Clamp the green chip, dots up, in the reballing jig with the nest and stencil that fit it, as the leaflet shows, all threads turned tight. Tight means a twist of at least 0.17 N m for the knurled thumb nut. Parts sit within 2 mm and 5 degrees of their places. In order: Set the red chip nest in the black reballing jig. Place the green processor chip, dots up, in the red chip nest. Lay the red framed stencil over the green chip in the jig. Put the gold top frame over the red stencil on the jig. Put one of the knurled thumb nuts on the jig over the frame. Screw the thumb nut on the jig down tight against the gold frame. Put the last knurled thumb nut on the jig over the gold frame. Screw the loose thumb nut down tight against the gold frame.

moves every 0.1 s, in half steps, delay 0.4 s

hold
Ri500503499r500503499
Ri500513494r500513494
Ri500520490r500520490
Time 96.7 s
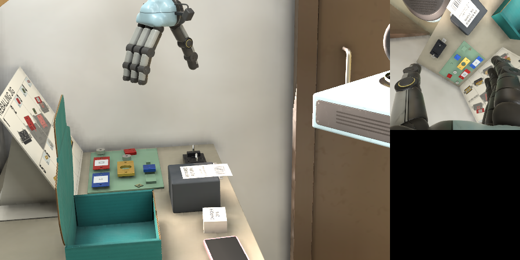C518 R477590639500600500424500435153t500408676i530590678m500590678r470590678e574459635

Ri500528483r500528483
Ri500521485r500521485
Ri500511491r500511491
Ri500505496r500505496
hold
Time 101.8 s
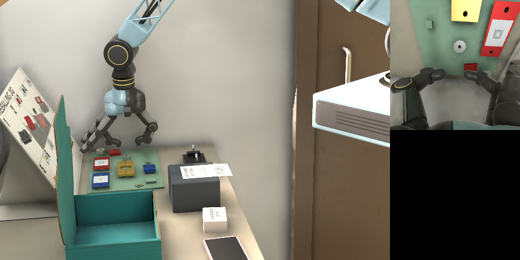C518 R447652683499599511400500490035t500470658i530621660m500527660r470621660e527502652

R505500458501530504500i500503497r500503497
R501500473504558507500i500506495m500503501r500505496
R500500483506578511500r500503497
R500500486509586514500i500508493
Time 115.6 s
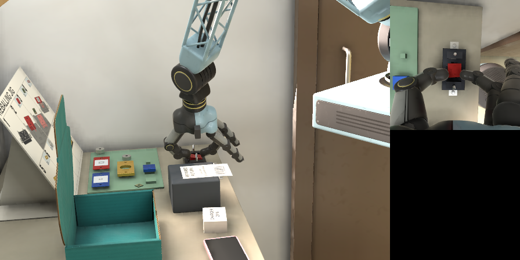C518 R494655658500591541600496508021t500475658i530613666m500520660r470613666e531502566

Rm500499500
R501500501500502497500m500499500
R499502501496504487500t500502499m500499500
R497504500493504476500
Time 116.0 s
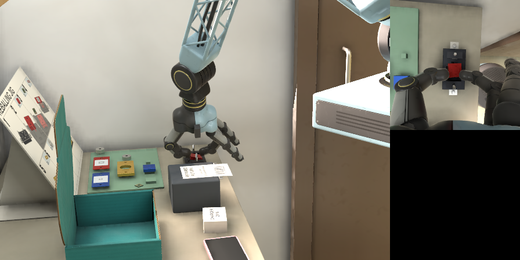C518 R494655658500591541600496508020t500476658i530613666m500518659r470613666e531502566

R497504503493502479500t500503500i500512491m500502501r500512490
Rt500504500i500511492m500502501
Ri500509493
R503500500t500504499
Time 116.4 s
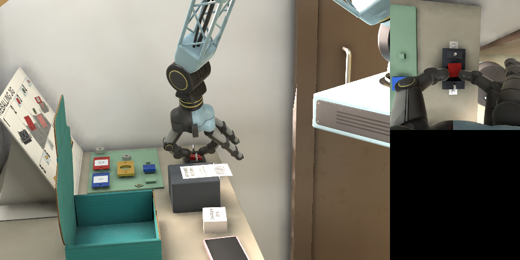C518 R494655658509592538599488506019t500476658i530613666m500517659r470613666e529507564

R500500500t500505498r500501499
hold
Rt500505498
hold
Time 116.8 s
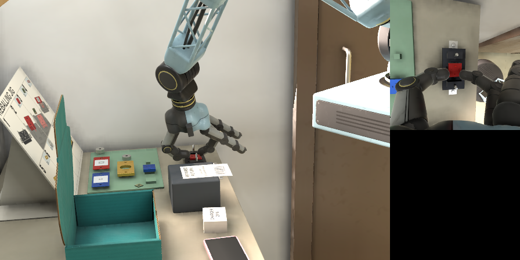C518 R494656658513592537598484506019t500477659i530624657m500519660r470625657e528508564

hold
Rt500501498m500503500
Rt500496499m500507500
Rt500492499m500509500
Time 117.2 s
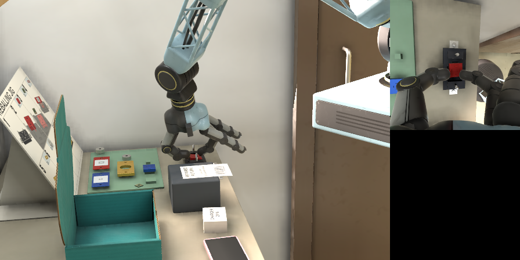C518 R493655658513592537598484506018t500478658i530624657m500519660r470625657e528508564

Rt500491499
hold
Rt500497500
Rt500499501
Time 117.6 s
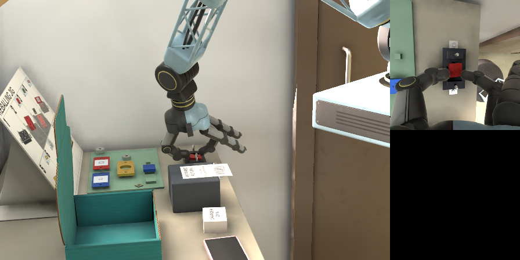C518 R494656658513592537598484506030t500473657i530624657m500526660r470625657e528508564

hold
R500496500
R500488500
R501484501
R501484501
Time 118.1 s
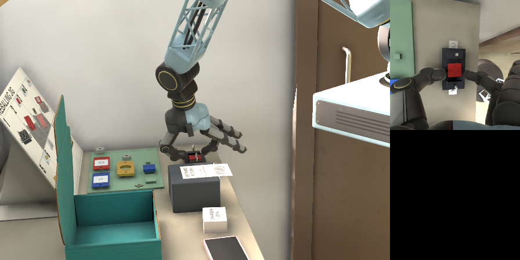C518 R494656658513592537598484506037t500469657i530624657m500529660r470625657e528508564

R500488500
hold
hold
hold
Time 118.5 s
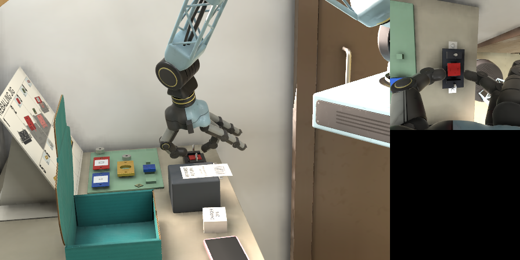C518 R494653658513592537598484506037t500469658i530624657m500529660r470625657e529507564

R491488492496488496500t500504500m500497500
R480476480490474493500t500506500m500495500
R459478462483460489500m500495500
R443488447479448487500m500496500
R428494437477442489500t500499500m500498499
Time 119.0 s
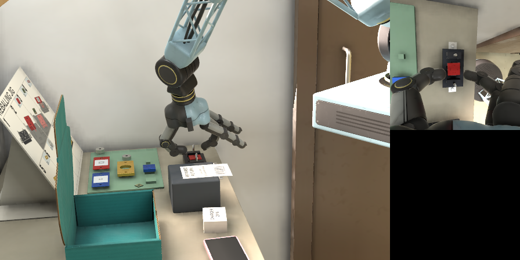C518 R494652658513592537598483507037t500469658i530624657m500529660r470625657e530505564

R426498432476438490500t500504498i500498502m500490496r500495504
R426500432476436490500t500501500i500500499m500499500r500501500
R426500432476434493500t500502499i500499500m500496499r500500501
R429510435476436496500t500500501i500502498m500504502r500502498
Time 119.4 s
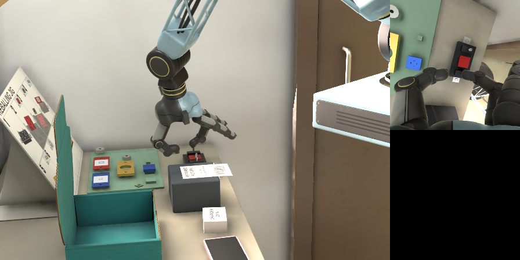C518 R483648649510595529589479541026t500474658i530624657m500523660r470625657e532497572

R438520441479440499500i500503497
R455534458483456500500i500503497r500502498
R474540477489474500500i500505496r500503497
R491536492493488501500r500503497
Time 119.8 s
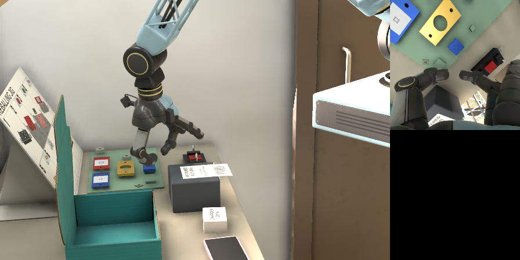C518 R465649632505599515552485584020t500476657i530620661m500519659r470624658e530494584

R497524497i500505496r500505496
R500512500i500504496r500505496
Ri500502498
Rr500502498
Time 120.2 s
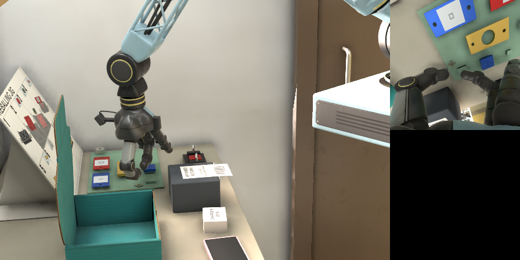C518 R459655626504600508531491595023t500475658i530620661m500522660r470621660e525498591

hold
R503502500
R501512501
R501522501
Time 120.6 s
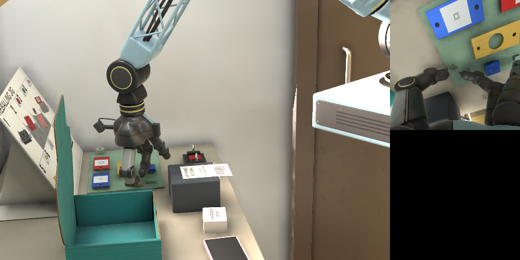C518 R458658626503600507531493595023t500475658i530625657m500522660r470625657e524499592

R501522501
R500516503
hold
R500510500m500502503
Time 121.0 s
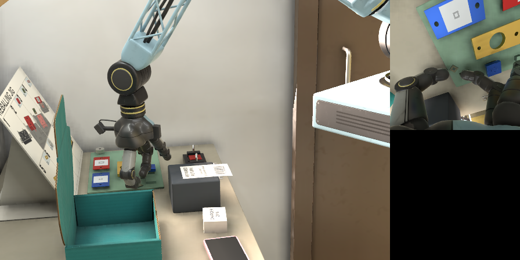C518 R459660626503600507531493595023t500475658i530625657m500522660r470625657e523500592

Rm500503504
hold
Rt500500501m500501503
Rt500504501m500497502
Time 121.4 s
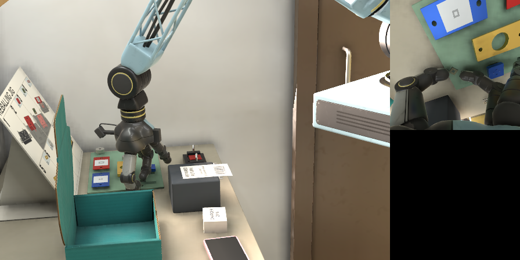C518 R458662626503600507531492595022t500476657i530625657m500521658r470625657e522501592

hold
Rt500504501m500496501
Rt500503501m500496501
Rt500503501m500495500
Rt500503501m500495500
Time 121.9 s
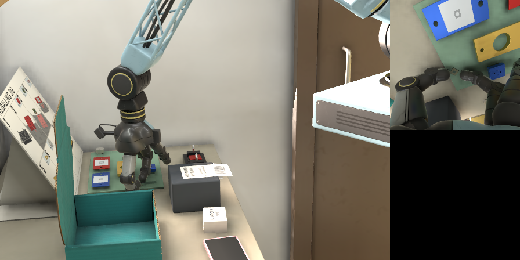C518 R458662625502600507531493595017t500478657i530625657m500518660r470625657e522501592

Rt500504501m500495500
Rm500495500
Rt500500499i500499501m500498499
Ri500496504m500498498r500496503
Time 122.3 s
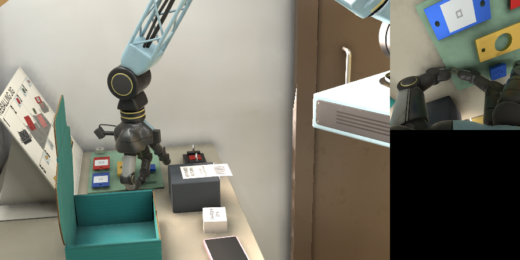C518 R458662625502600506531493595010t500480657i530625657m500513660r470625657e522501592

Ri500495505r500495505
Rt500501501m500499499r500494505
Rt500502501i500498502r500495504
hold
hold
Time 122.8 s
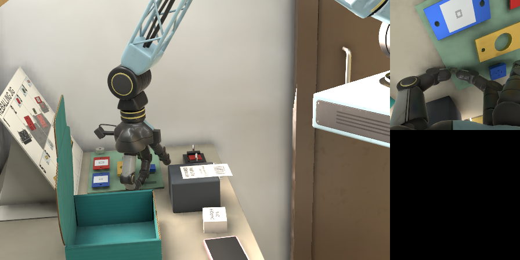C518 R458662625502600506531493595009t500479657i530622659m500511660r470622660e522501593

Rr500498501
hold
hold
R503504506i500499500
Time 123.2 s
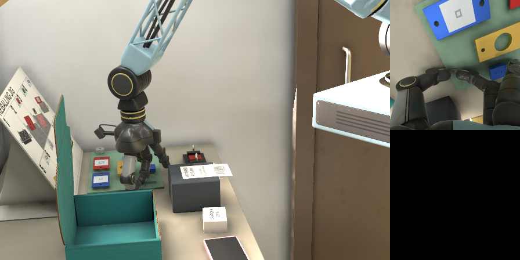C518 R458662625502600506531493595009t500479657i530620661m500512660r470615664e522501593

R503502506
R503498506i500499501
R503494506i500497502m500498499
R501490504
R500488500i500498501
R500490500t500502499i500499500
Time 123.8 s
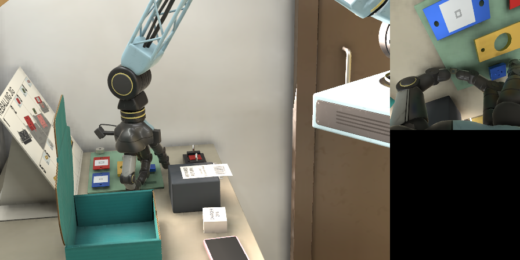C518 R458662626502600506531493595009t500479657i530619662m500512660r470615664e522501593

hold
hold
hold
R501482501
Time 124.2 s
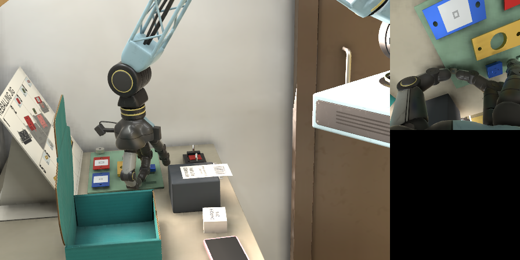C518 R459659626502600507531493595009t500480658i530615664m500512660r470615664e523500592

R506464506500502500500
R520450517500514503500
R537448531499528504500
R553462549497548506500
R565482562496564507500
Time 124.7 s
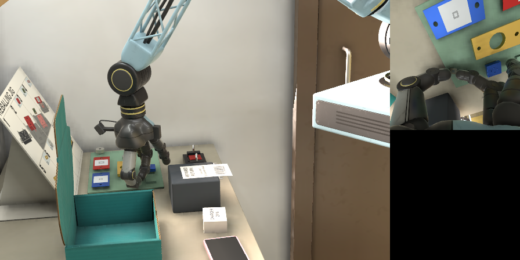C518 R459657626502600507531493595009t500480658i530615664m500512660r470615664e525497592

R570496566496572507500
R572498566494572506500
R572500566494572506500
R571502565493570504500
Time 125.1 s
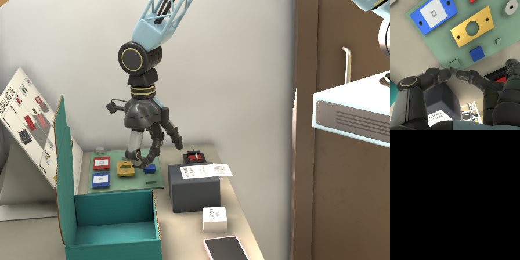C518 R468648634500600505556496583009t500480658i530615664m500512660r470615664e532488596

R565506562493562504500
R560514556494548503500
R544524541497528500500
R526530523
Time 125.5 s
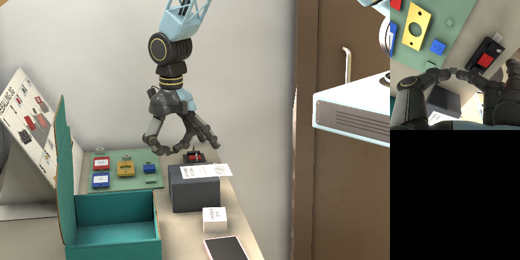C518 R483648648497600501591502542009t500480658i530615664m500512660r470615664e536483604

R511528508500500500500
R504520504
R503510503
hold
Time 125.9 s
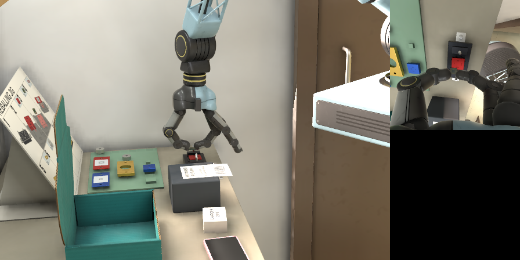C518 R494652658495600499599505512009t500480658i530615664m500512660r470615664e535484613

hold
hold
hold
R500502500
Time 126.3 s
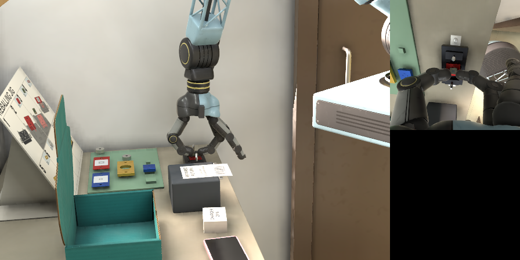C518 R495656659495600499599505513009t500480658i530615664m500512660r470615664e533485616

R501504499
R501504499
R500504500
R500502500
hold
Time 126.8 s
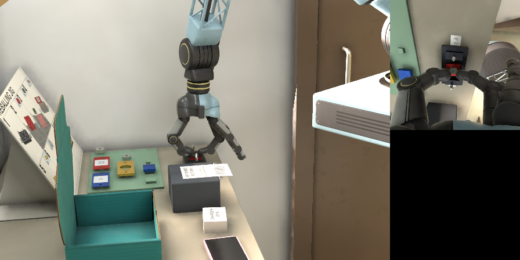C518 R495656659495600499599505513009t500480658i530615664m500512660r470615664e533485616

hold
R499500499
hold
hold
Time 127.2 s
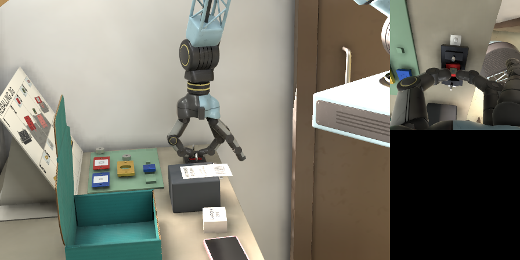C518 R495656659495600499599505513009t500480658i530615664m500512660r470615664e533485616

hold
Rt500501499m500499500
Rt500501500m500499500
Rt500499500m500501500
hold
